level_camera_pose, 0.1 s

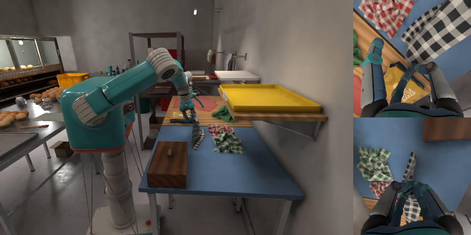R 69 403 943, 20 98 -3, -61 15 78, 0, tips 0 -5 122, 4 0 124, 0 5 121, -8 0 122. L 96 406 1163, 20 98 -2, -11 0 -99, 0, tips 0 7 120, 76 0 122, 0 -3 117, -75 0 122. Base. Camera 567, -1 38 93, 100 2 0
R517601486520598497439515578000t500500500i500500500m500500500r500500500 L524601541520598498489500401000t500500500i500500500m500500500r500500500 B500500500

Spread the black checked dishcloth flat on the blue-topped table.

R514604486518598497438514578000t500528476i461500455m500465464r538500463 L520604541518598498489500401000t500478482i500500499m500527473
